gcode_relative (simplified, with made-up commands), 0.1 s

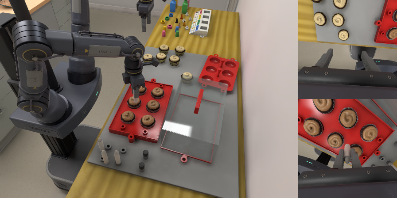R 440 -51 150, 0 0 -100, 61 -80 0, 17. L 383 333 261, 0 0 -100, 0 -100 0, 75. Base. Camera 665 -670 800, -18 67 -72, 97 26 0

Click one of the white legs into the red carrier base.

T1 G91 G1 X-3.6 Y23.6 Z0.0 A0.0 B0.0 C0.0 S0.0
